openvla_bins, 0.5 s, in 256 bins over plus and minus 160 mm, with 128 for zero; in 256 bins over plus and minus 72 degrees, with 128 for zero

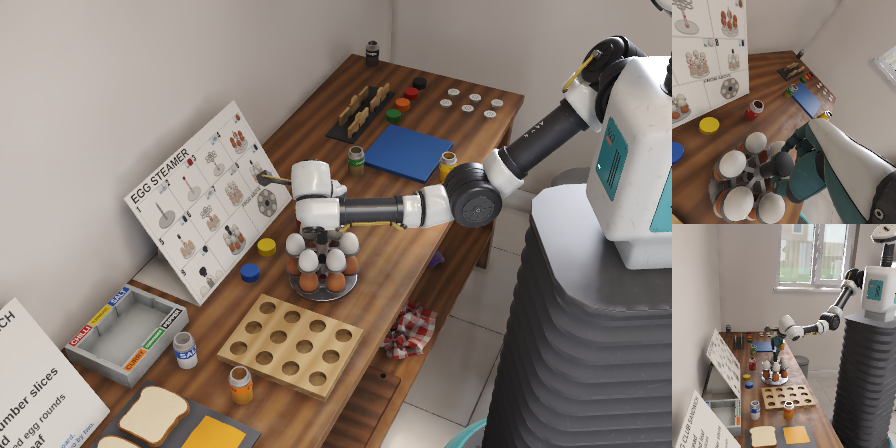R -35 -10 1635, 2 74 67, 23 -66 72, 23, tips 13 20 124, 15 72 125, 7 45 63, -10 43 56, -22 42 51. Base. Camera 1268, -1 -74 -67

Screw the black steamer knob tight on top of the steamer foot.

128 128 128 126 62 68 71 130 127 128 129 129 128 128 126 136 128 126 134 128 127 131 128 128 128
